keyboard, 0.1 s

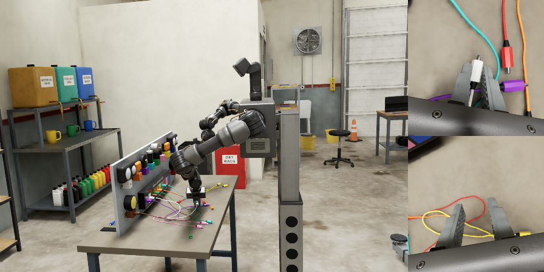R -74 599 2368, -38 91 17, 40 0 92, 33. L -80 765 2035, 2 86 50, 100 0 -3, 14. Base. Camera 1584, -1 17 98, 100 5 0

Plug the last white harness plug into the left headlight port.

L> r8 s1 x6
